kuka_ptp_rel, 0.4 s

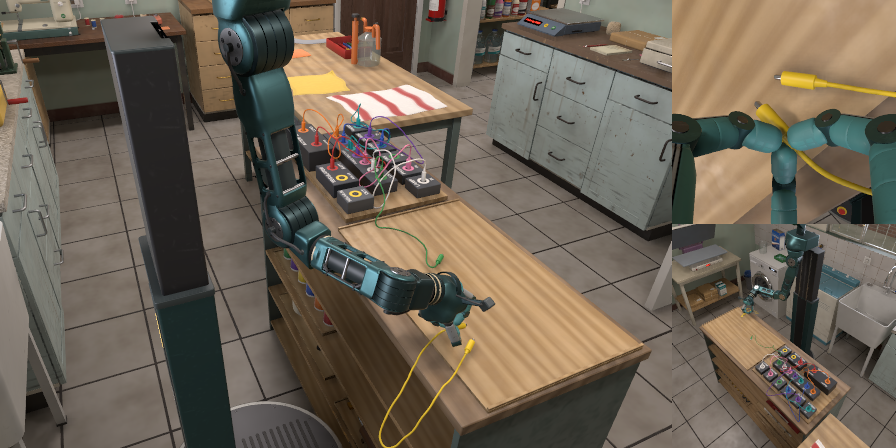R joints 67 6 86 66 -78 98, 377 -283 934, 45 6 -89, -88 -14 -45, 6, tips 0 -11 134, 10 6 135, -9 5 136. Torso joints 834. Base. Camera -186 -933 1717, 35 76 -54, 91 -40 1

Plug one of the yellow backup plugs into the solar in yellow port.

PTP_REL {A1 -10.83, A2 0.91, A3 6.07, A4 -4.03, A5 -1.53, A6 1.08}
GRIP(0.0)
SET_thumb({thumb_x 0.0, thumb_y 5.3, thumb_z -3.4})
SET_index({index_x -8.2, index_y -4.4, index_z -5.6})
SET_middle({middle_x 8.0, middle_y -4.7, middle_z -5.7})
